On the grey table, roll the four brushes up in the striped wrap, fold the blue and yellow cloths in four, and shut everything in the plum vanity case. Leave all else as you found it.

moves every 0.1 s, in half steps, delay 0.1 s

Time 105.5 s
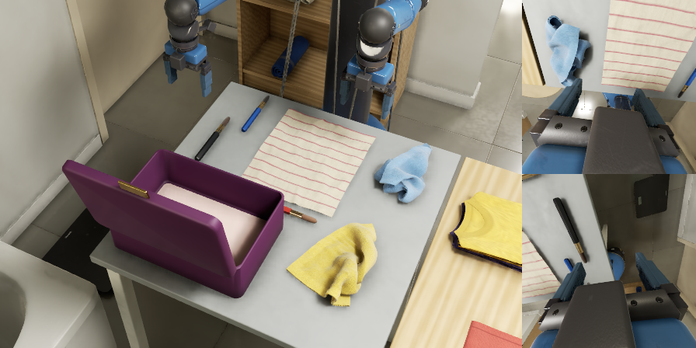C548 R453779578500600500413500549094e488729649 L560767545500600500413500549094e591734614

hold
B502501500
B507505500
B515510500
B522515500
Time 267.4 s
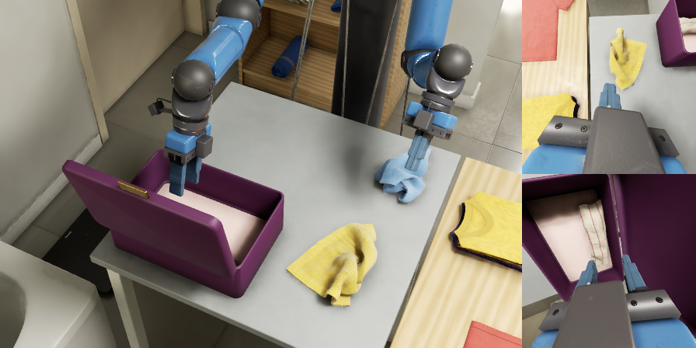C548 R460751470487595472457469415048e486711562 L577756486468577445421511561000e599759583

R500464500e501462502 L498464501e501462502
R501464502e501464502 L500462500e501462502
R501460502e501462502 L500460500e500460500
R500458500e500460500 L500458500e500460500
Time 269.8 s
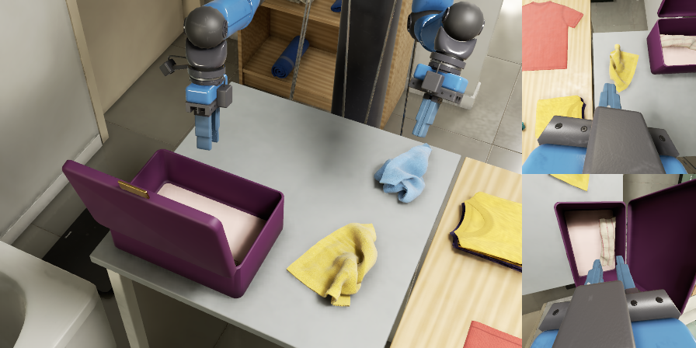C548 R475734482499595468471469409028e490703573 L577733486468577445421511561000e599734584

R568528556496476489500
R567532554496476489500
R568534552496476489500
R568536547494476490500
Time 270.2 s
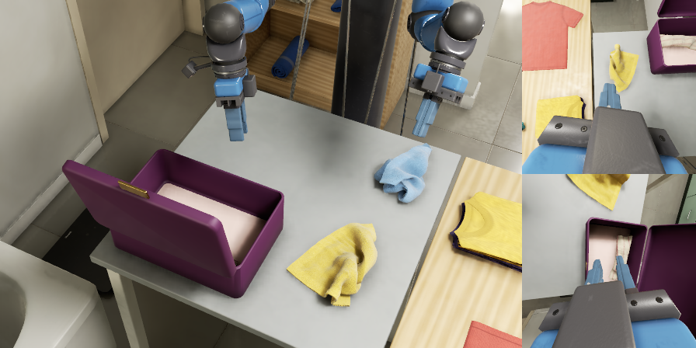C548 R490741495513593465486467407028e495716586 L577733486468577445421511561000e599734584

R568540544491476489500
R569542542490476490500
R567544538490478490500
R568546535490478490500
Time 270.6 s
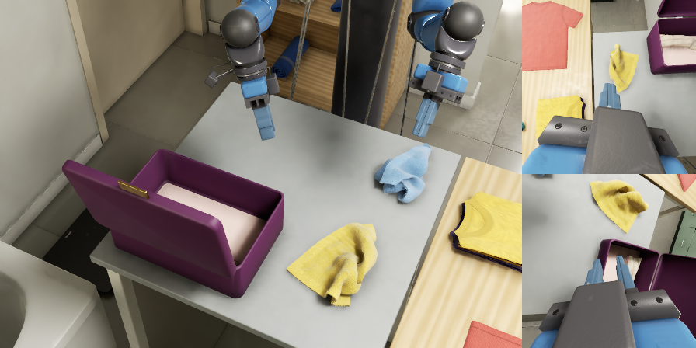C548 R505750504526589463500461408028e499724599 L577733486468577445421511561000e599734584

R569548533488478491500
R569550530485478490500
R568552528485476490500
R567552526485476490500
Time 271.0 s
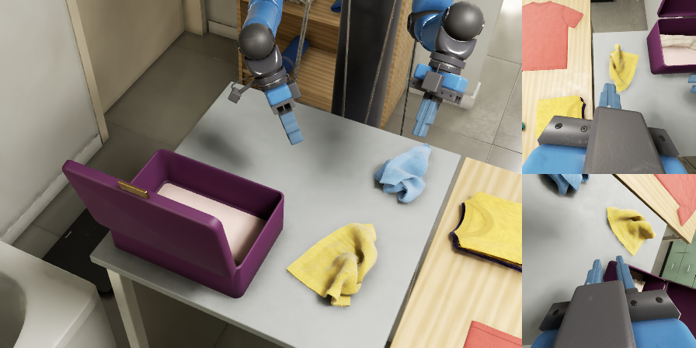C548 R520761511539583460513452413028e503729611 L577733486468577445421511561000e599734584

R568552524485478490500
R568554524485480490500
R566554523483480491500
R567554522483478491500
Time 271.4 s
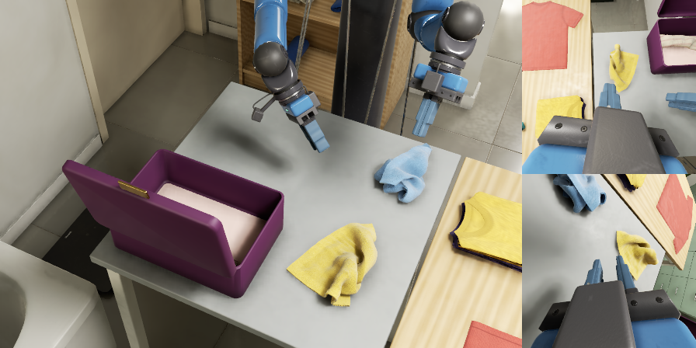C548 R535773516552575459523441422028e505732620 L577733486468577444421511561000e599734584

R567552522485478490500
R566554520485480490500
R568554515483480491500
R569554509483482491500
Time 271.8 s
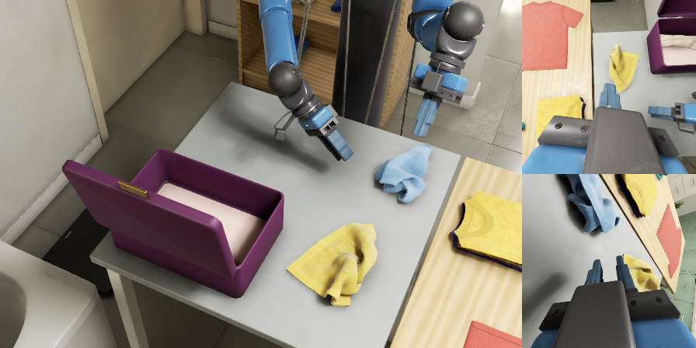C548 R550785521564566460530431434028e506733623 L577733486468577444421511561000e599734584

R565550502486486492500
R557544491488490495500
R546534484491494496500
R532524487494498497500
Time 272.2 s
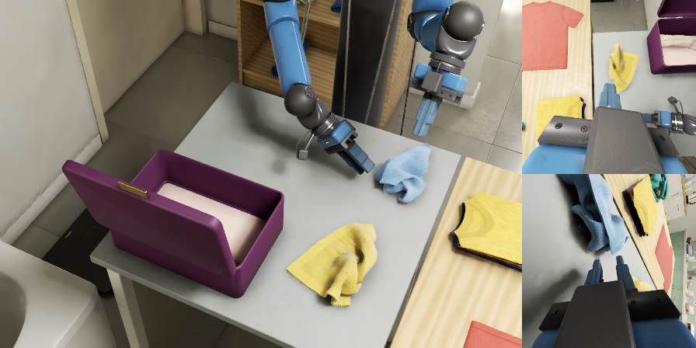C548 R564796520571558460532423445028e509731618 L577733486468577444421511561000e599734584

R517512493
R506504499
hold
hold
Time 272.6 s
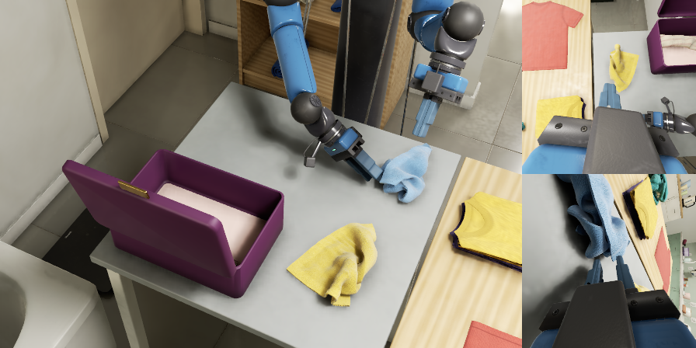C548 R567798519572556459531421447028e511730613 L577733486468577444421511561000e599734584

hold
R505500497500498500500
R512500493
R520498491
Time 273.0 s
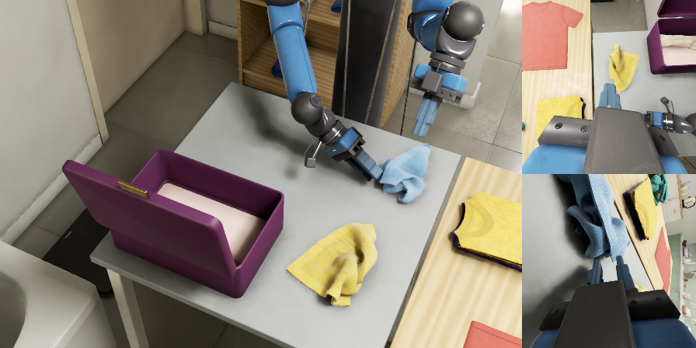C548 R568798518572556459532421447028e511730613 L577733486468577444421511561000e599734584

R524500489
R525500488
R524498489
R517498493
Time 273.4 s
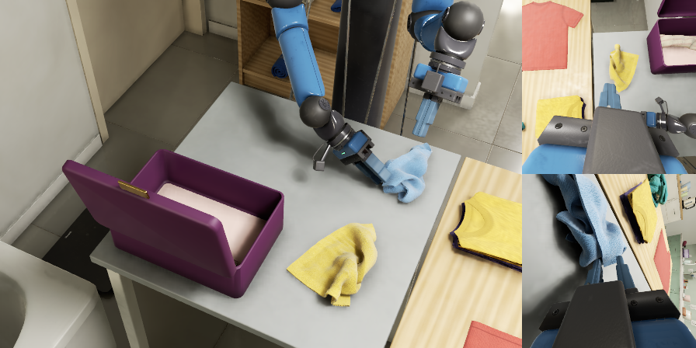C548 R574799516572556459532421447028e513728609 L577733486468577444421511561000e599734584

R510500494
hold
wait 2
R500498500500500500493
hold
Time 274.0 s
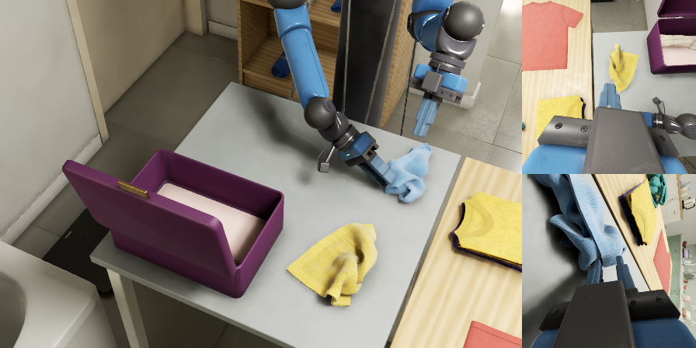C548 R575798515572556459532421447028e514727606 L577733486468577444421511561000e599734584

hold
hold
hold
R500500500500500500493
hold
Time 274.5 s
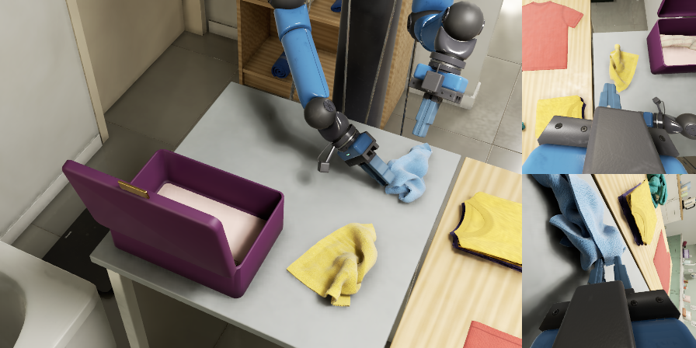C548 R575798515572556459532421447021e514727607 L577733486468577444421511561000e599734584

R500500500500500500495
hold
R500498500500500500497
hold
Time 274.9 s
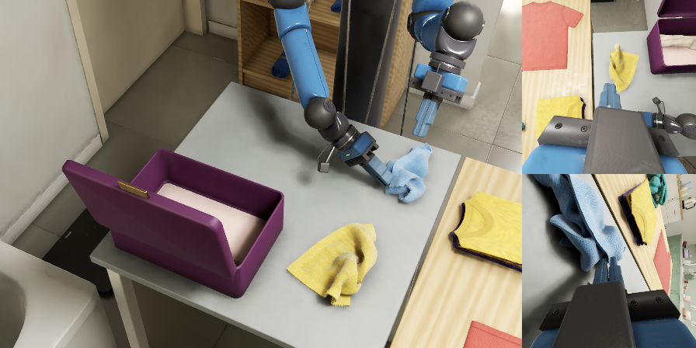C548 R575799515572556460532421447007e514727606 L577733486468577444421511561000e599734584

R499500503
hold
R500500500500500500497
hold
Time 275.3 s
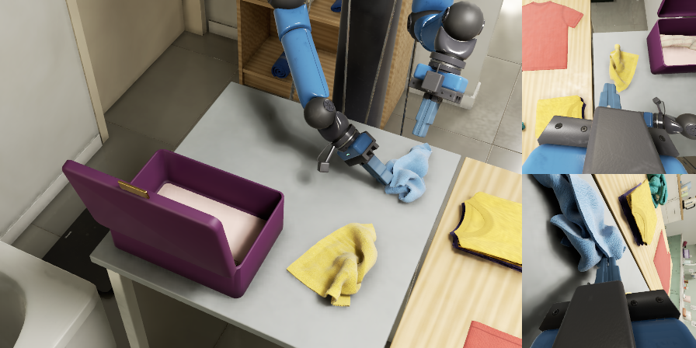C548 R575798515572556460532421447003e514727607 L577733486468577444421511561000e599734584

hold
R500500500500500500504
R498498501
R497494502
R494490501501502502500
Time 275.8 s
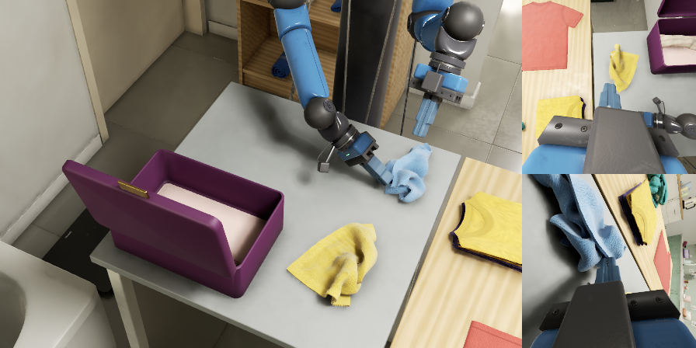C548 R575798515572556460532421447002e514727607 L577733486468577444421511561000e599734584

R489484501505502504500
R486480503506502506500
R484476504505502504500
R484478504505500504500
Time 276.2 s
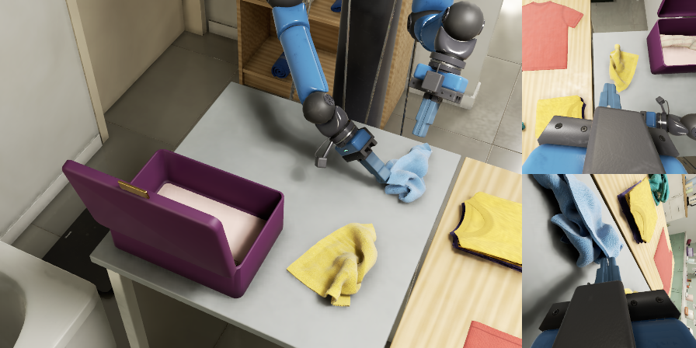C548 R573795515570559460533424444003e513729610 L577733486468577444421511561000e599734584

R483478503506500506500
R485480502505502504500
R489484501504502503500
R494490501
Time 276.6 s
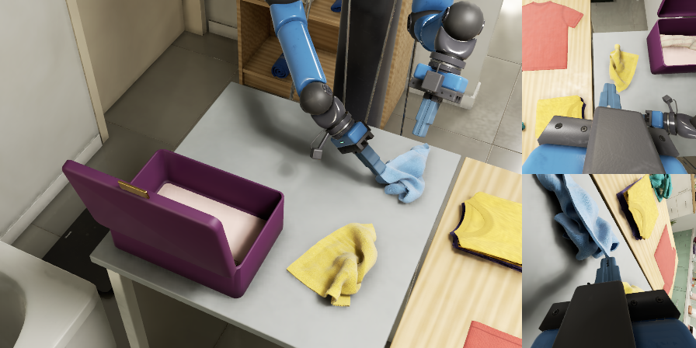C548 R569790516567563462535427441003e512730613 L577733486468577444421511561000e599734584

R498496501501500502500
hold
hold
hold
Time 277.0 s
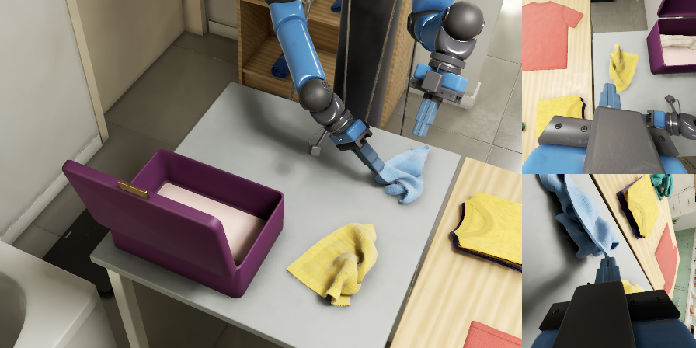C548 R569789516566565462536428440003e512730613 L577733486468577444421511561000e599734584

R500498500
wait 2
R500500500
hold
R493496499501502502500
R483492503505504504500
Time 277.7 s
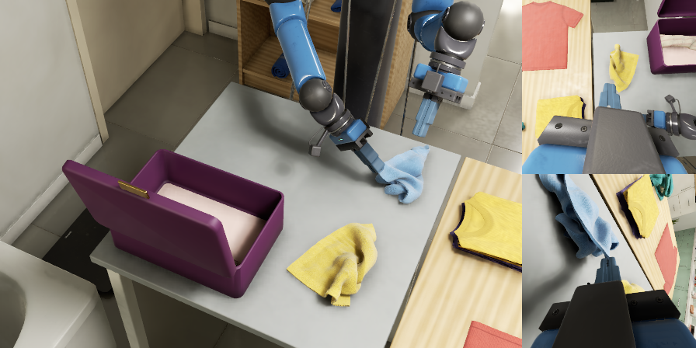C548 R569789516566565462536428440003e512730613 L577733486468577444421511561000e599734584

R471488505508508507500
R457484506512512509500
R451482507515512510500
R449480508516512512500
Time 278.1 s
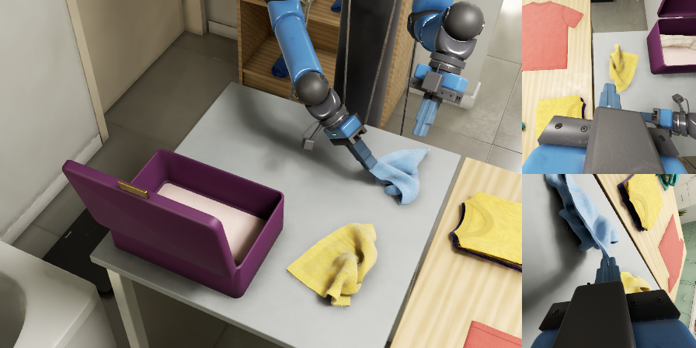C548 R562787517561570462536434434003e510731616 L577733486468577444421511561000e599734584

R449482508516514512500
R448484506516514512500
R448488509513512511500
R447490511513512511500
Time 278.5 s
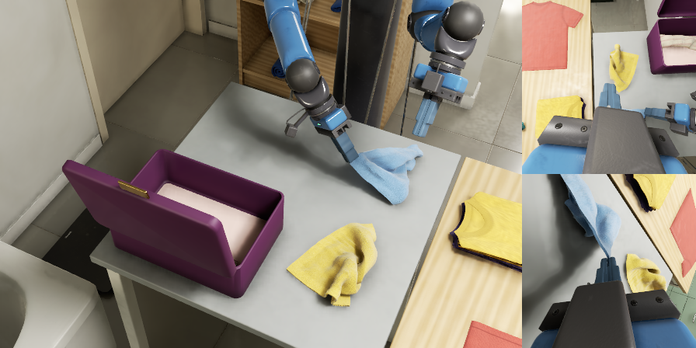C548 R551783519551579466534445424003e509731618 L577733486468577444421511561000e599734584

R446494514513514511500
R445496512512514509500
R445500512512514509500
R446502514512514509500
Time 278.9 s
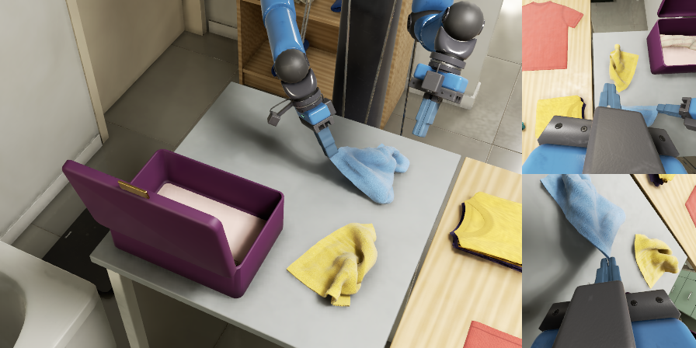C548 R539781521541586469529455416003e507732619 L577733486468577444421511561000e599734584

R447502516510512510500
R448504518510512510500
R447504516509514509500
R447504516509514509500
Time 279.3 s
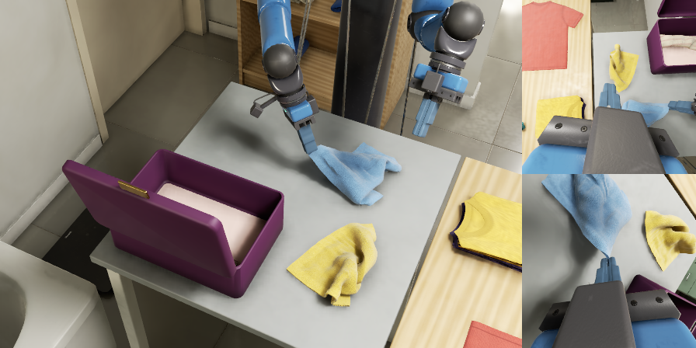C548 R527782525532591473523464410003e506732621 L577733486468577444421511561000e599734584

R452502513509510509500
R458502512508510507500
R470502508506508506500
R482502505
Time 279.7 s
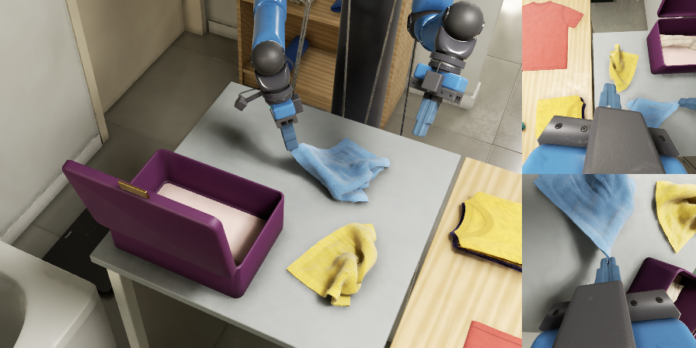C548 R516782528524594476517472405003e504732621 L577733486468577444421511561000e599734584

hold
hold
hold
hold
hold
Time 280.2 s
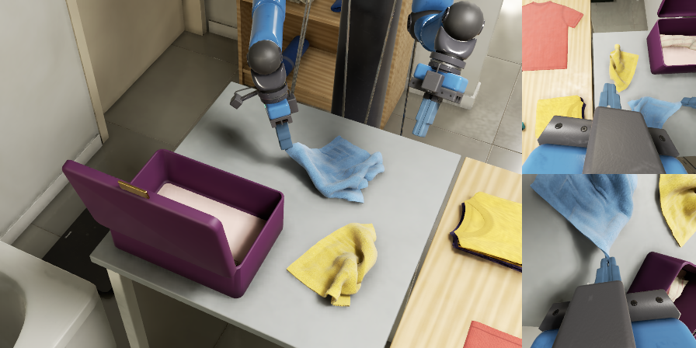C548 R514783528522595477516473405003e504732622 L577733486468577444421511561000e599734584

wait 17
L497508511503500498528
L492520523507500496500
L485538543511500491500
L479552560516502488500
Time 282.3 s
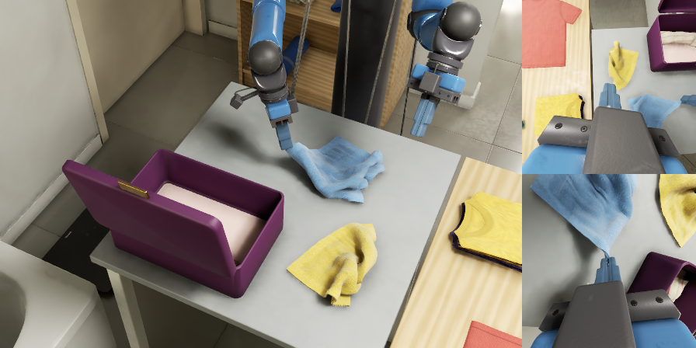C548 R514783528522595477516473405003e504732622 L576735489469579446421510561000e599734586

L476558568518504488500
L476562571521504488500
L476564571521502488500
L475562569520502487500
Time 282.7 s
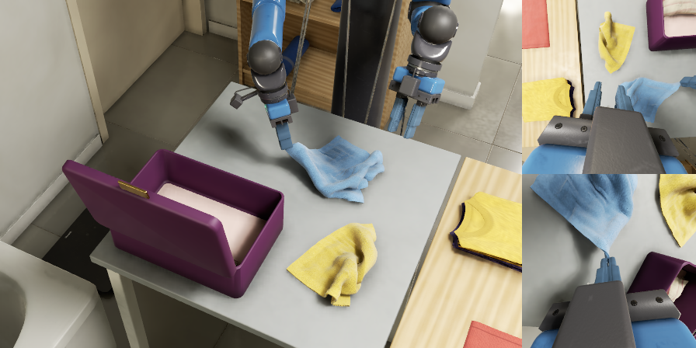C548 R514783529522595477516473405003e504732622 L571748503476588458424509564028e601734596

L475562569520504487500
L475562569521504488500
L473562570519502489500
L473560570519502489500
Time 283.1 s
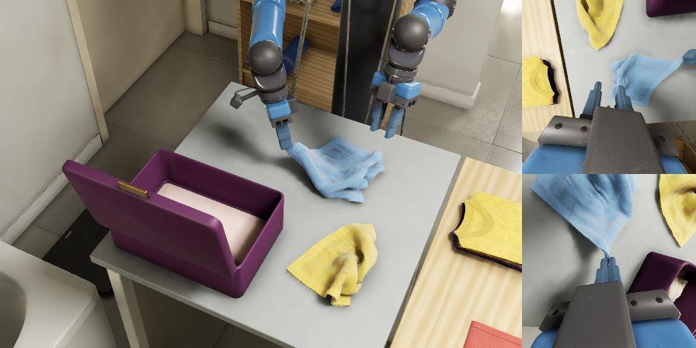C548 R514783528522595477516473405003e504732622 L566762518484595473426507567028e606732603

L474558572517504490500
L471558571517504490500
L470558569516502491500
L468556570514502492500
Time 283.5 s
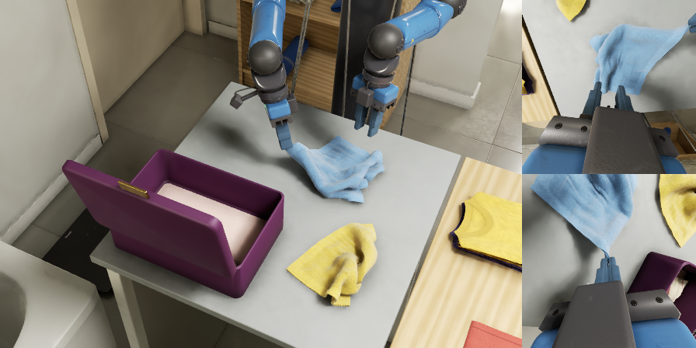C548 R514783529522595477516473405003e504732622 L559775534492599486428504569028e612731604

L468556570512504493500
L467556569511504496500
L470556560511502496500
L474558549510502497500
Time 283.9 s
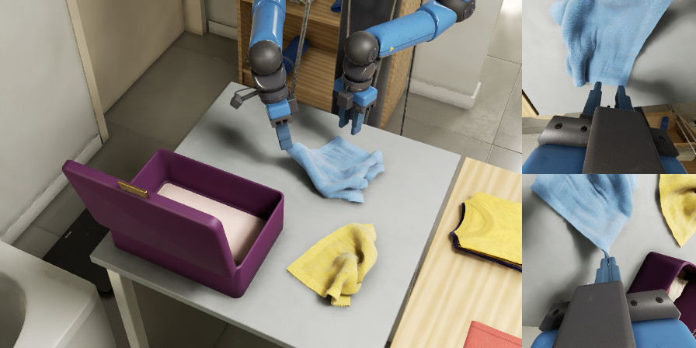C548 R514783528522595477516473405003e504732622 L553788550498600495429502571028e617731601

L484558532
L493556516503500501500
L497546504
L500534500
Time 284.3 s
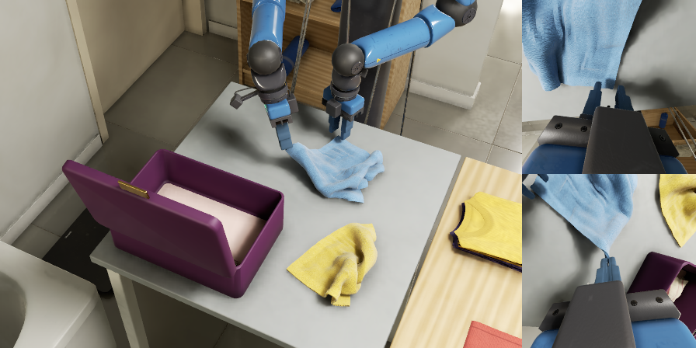C548 R514783528522595477516473405003e504732622 L549801557500600499430500571028e617732598

L500524500
L498514501
L500506500
hold
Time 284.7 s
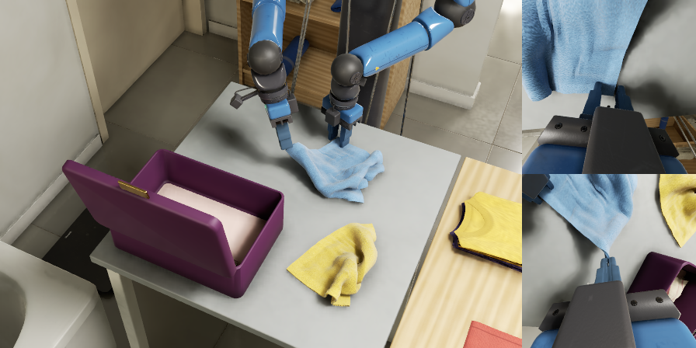C548 R514783529522595477516473405003e504732622 L549807557500600500430500571028e616732597

hold
L500504500502500499493
hold
hold
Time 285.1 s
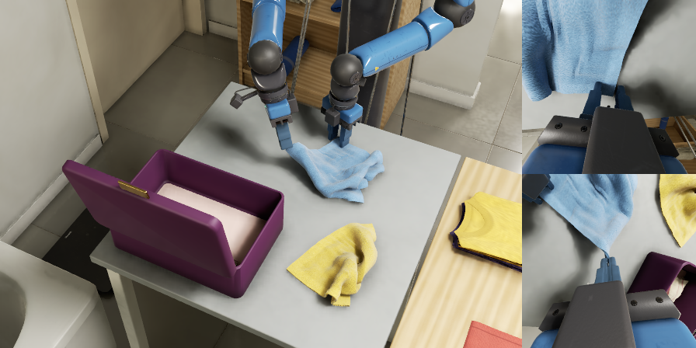C548 R514783529522595477516473405003e504732622 L549807557500600500430500571028e616732597

hold
hold
L498504501501500502493
hold
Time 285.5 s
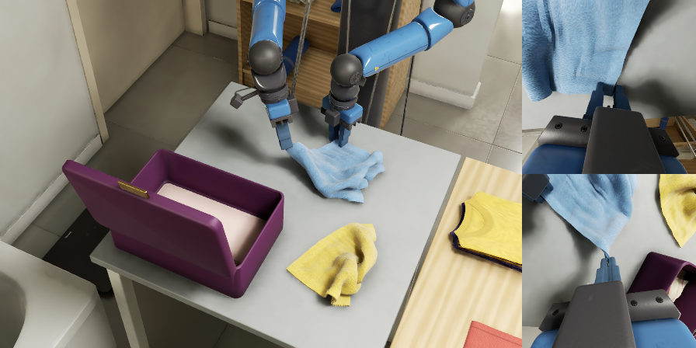C548 R514783529522595477516473405003e504732622 L549807557500600500430500571016e616732597

L500504500500500500494
hold
L503506501500500500496
hold
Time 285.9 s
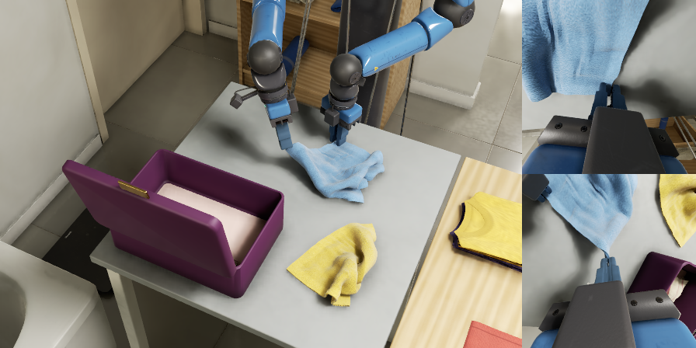C548 R514783529522595477516473405003e504732622 L548807557500600500430500571008e616732597

L503504501502500499497
hold
L503506501500500500497
hold
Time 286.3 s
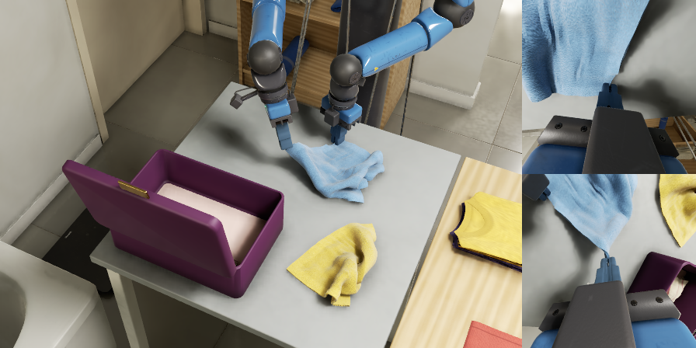C548 R514783529522595477516473405003e504732622 L548807557500600500430500571002e616732597

hold
L503506501502500499504
hold
hold
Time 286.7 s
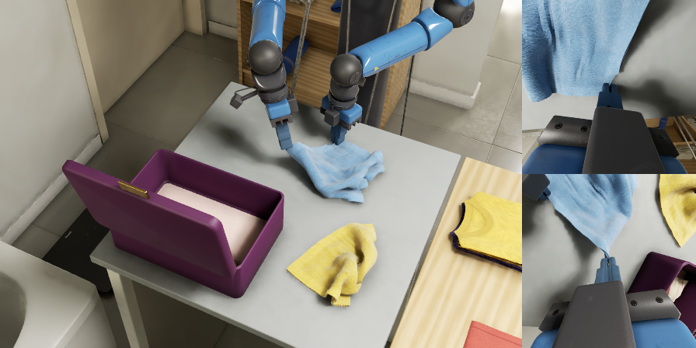C548 R514783529522595477516473405003e504732622 L548807557500600500430500571002e616732597

hold
hold
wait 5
R496496500501502502500 L503496501498502501500
R492490498501504502500 L503484498498504501500
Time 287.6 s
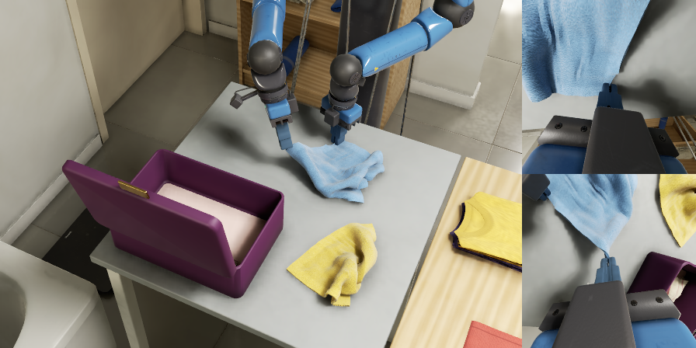C548 R514783529522595477516473405003e504732622 L548806557500600500430500571002e616732597

R485482497499506503500 L502464495497506502500
R479476496497508504500 L497444490495508503500
R476470498498510505500 L496436484492514502500
R471468498497512506500 L496436477489518501500
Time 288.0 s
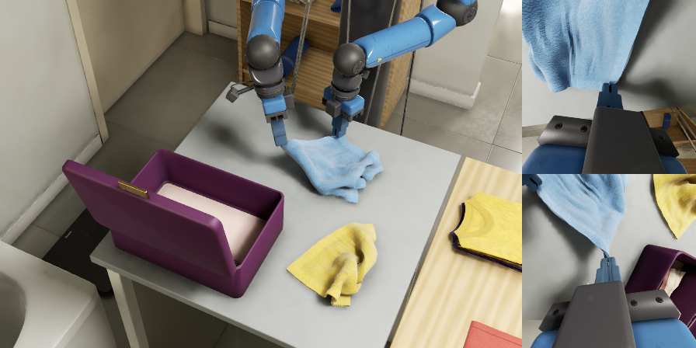C548 R510778528519595475511473404003e504732622 L548797555498600497434501575002e618732598

R470466496497514506500 L492438470489522501500
R471466498497516506500 L492440465489524501500
R471466498497516506500 L491442464487528501500
R469466499497516506500 L490444462485530502500
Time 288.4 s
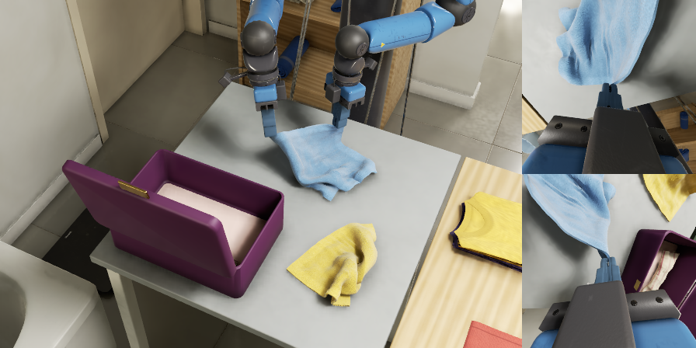C548 R504771527511595471502470404003e504732622 L547784549495599489448507585002e617732598

R469464499495516507500 L489444460485528502500
R469464499495516507500 L489446460487528501500
R470466500497516506500 L486446458487530501500
R472466499496516505500 L483448457486530499500
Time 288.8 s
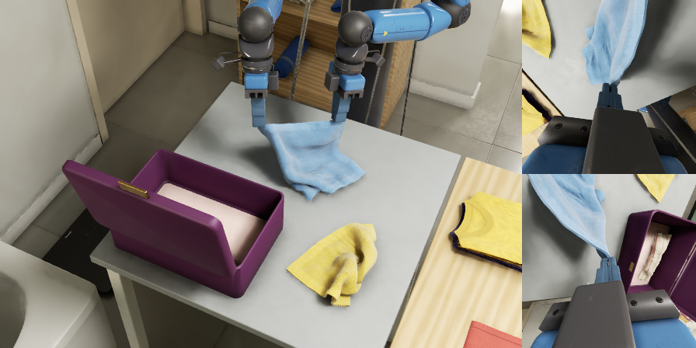C548 R497763527502594467492467406003e503732622 L544771540491598480468516593002e614732597

R471464498494516506500 L480448456486528499500
R470464500494516506500 L478450457485528497500
R471464502494516506500 L476452456485528497500
R471464502493516504500 L475452455486528496500
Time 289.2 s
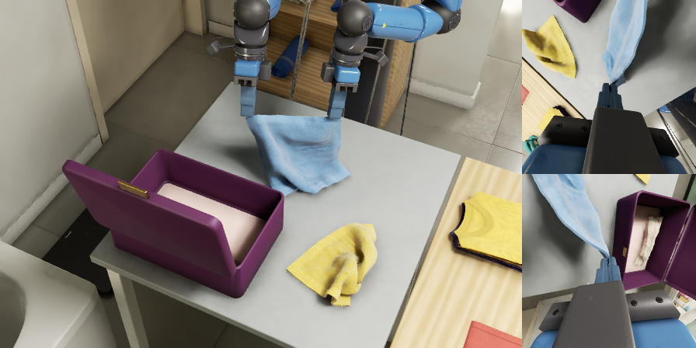C548 R490755527494593463482463409003e503732622 L540760530486595472490527596002e607734593

R471466502493514504500 L472454454485526494500
R471466502493514504500 L467456454484526495500
R472466504493514504500 L467456454485526494500
R474464503492514502500 L467456454484526493500
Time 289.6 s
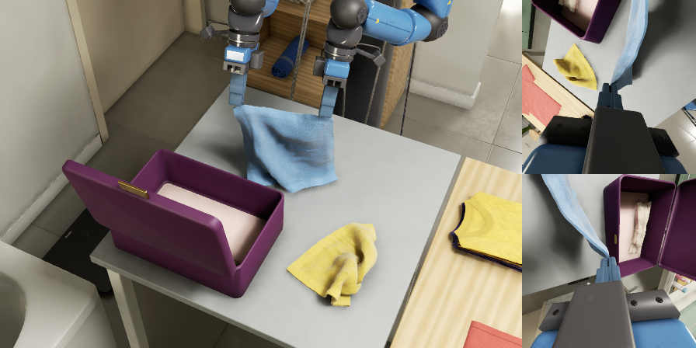C548 R484747528487590459473457414003e502732621 L533750520483592465510537592002e598734586

R474464503493514504500 L467458454483526494500
R472466504493514504500 L468460456485526494500
R477470504495512503500 L471462461486522496500
R480474502495510503500 L474466466488518495500
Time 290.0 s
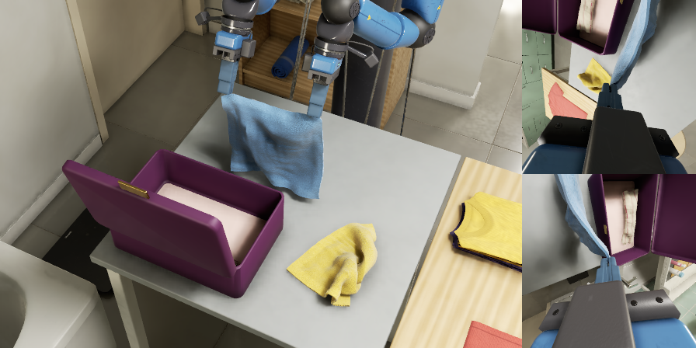C548 R478740528481588456466452419003e502732620 L526741510480589458530546584002e589733578

R485480502497508502500 L482476476491514496500
R492488502498506501500 L489486485495510498500
L497494495
R500498500
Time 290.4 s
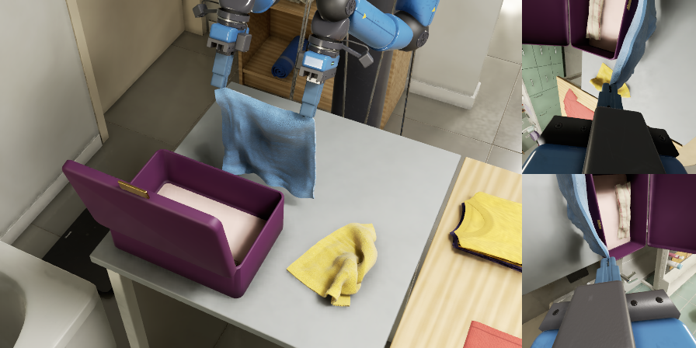C548 R475736529477587455462450422003e501732619 L523736505478587455538550578002e584732574

L500498500
hold
hold
hold
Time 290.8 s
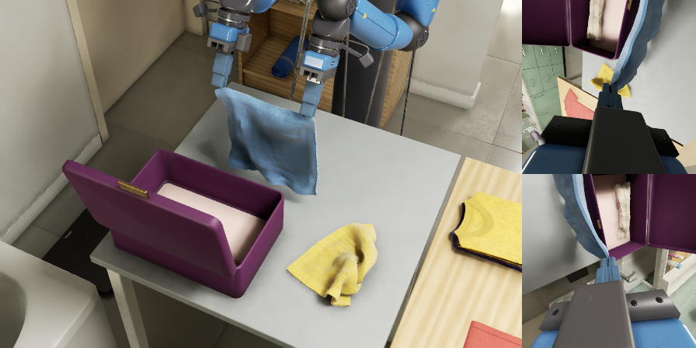C548 R476736529477587455462450422003e501732619 L523736505478587455538550578002e584732574

hold
hold
hold
hold
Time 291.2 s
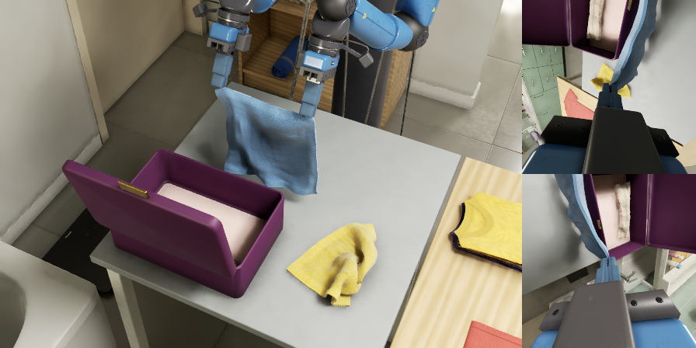C548 R475736529477587455462450422003e501732619 L523736505478587455538550578002e584732574

hold
hold
hold
hold
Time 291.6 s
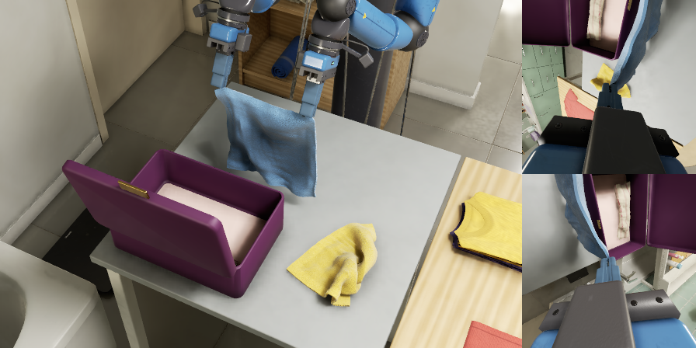C548 R475736529477587455462450422003e501732619 L523736505478587455538550578002e584732574

hold
hold
hold
hold
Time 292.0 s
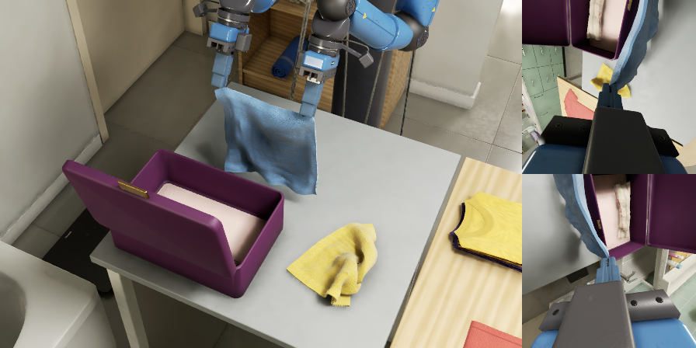C548 R475736529477587455462450422003e501732619 L523736505478587455538550578002e584732574

hold
hold
hold
hold
